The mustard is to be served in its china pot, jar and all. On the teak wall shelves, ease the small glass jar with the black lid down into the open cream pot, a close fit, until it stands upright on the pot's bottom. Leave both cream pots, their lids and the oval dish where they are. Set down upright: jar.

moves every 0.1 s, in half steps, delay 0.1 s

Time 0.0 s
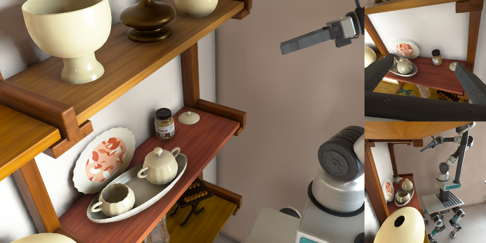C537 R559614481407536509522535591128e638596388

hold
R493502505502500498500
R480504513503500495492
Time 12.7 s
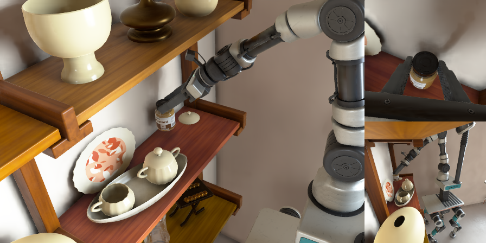C537 R473669500426564521527500596054e582576438

R506492489
R513482478
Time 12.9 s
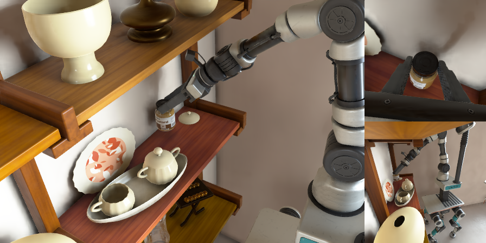C537 R473669500426564521527500596054e582576438

R524468458500498500500
R533458440500494500500
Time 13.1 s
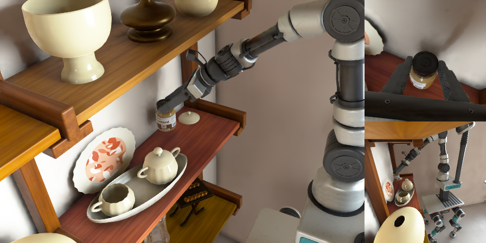C537 R473668499426564521527500596054e584576437

R543448421500488500500
R551442407500482502500
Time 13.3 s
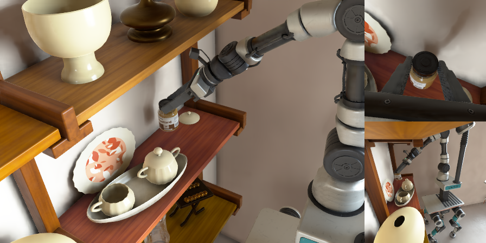C537 R477664493426565520526500597054e589575435

R551440395500480502500
R548442388500478500500
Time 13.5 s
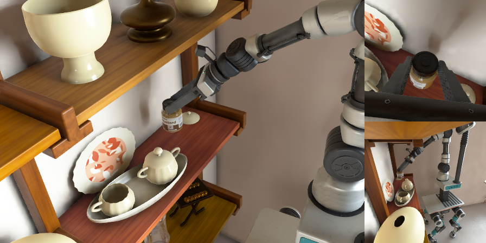C537 R480661488425564517522500597054e597574431

R541446383500478500500
R534450377500478500500
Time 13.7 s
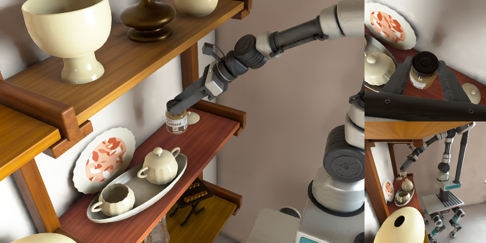C537 R484656478424564512516500599054e606575427

R523456373500478500500
R512462369500478500500
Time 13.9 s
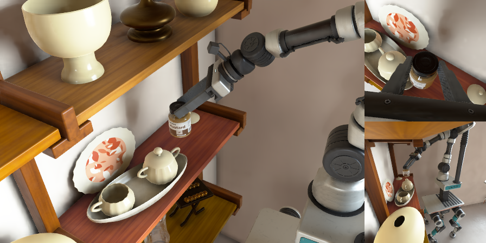C537 R487651466424564507509500600054e613576423

R496472367500478500500
R480480368500478502500
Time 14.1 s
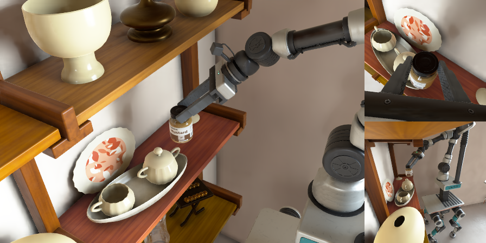C537 R488648455424565502503500600054e618578419

R460490373500478502500
R443498379500478502500
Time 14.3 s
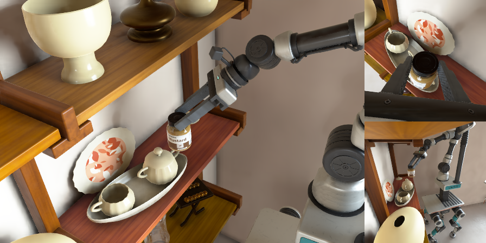C537 R486647445424564498497500600054e621579417

R427508390500476500500
R412516402498478500500
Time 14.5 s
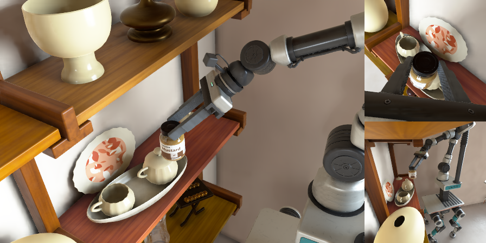C537 R483647437424564494492499600054e619578418

R401522418498478500500
R391526434500478502500
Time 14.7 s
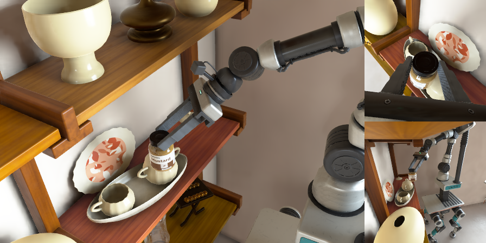C537 R476648429424565489486500599054e613576421

R385530449500478502500
R383534463500480502500
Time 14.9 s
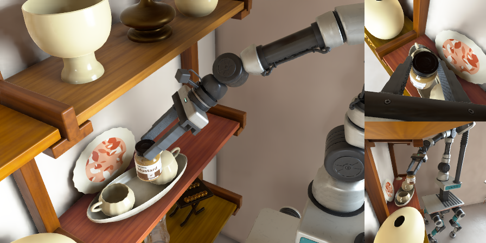C537 R465651421425565483478500598054e603575424

R395534476500484500500
R409530488500490502500
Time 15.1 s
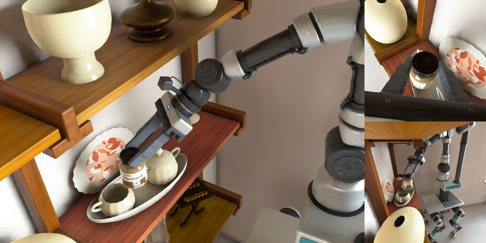C537 R456654418427565479472500596054e592574428

R433524496500494502500
R453516499
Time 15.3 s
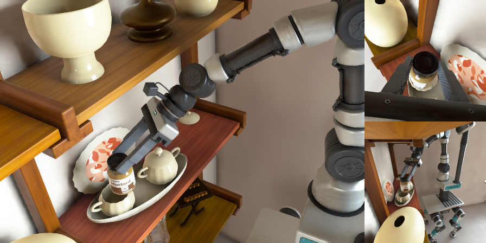C537 R450656417427565477470500595054e583575431

R472508502
hold
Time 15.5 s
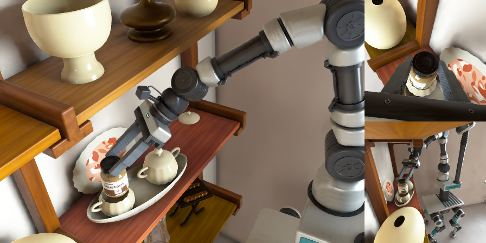C537 R445658417427564476469500595054e578576432

hold
R500498500
